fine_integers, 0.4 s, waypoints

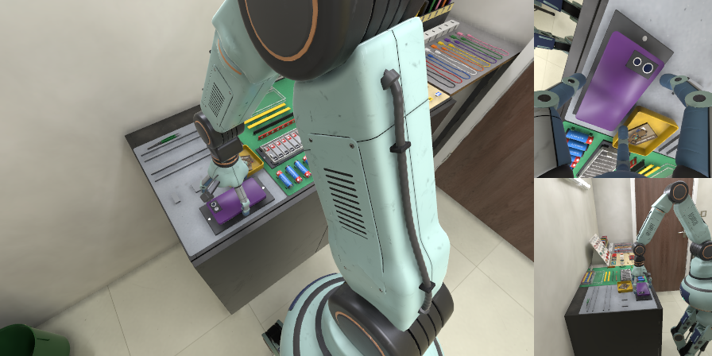R 386 35 42, 0 1 -100, 100 0 0, 114, tips 0 -65 147, 56 33 147, -56 33 146. Camera 29 169 643, 47 -33 -82, -57 -82 0
38554,3520,4227,-22148,-22214,-113,11413,0,-6534,14675,5589,3290,14654,-5611,3281,14642

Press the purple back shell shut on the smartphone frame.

38227,3539,5265,-20574,-23675,-110,8899,0,-5334,14675,4589,2590,14654,-4511,2581,14642
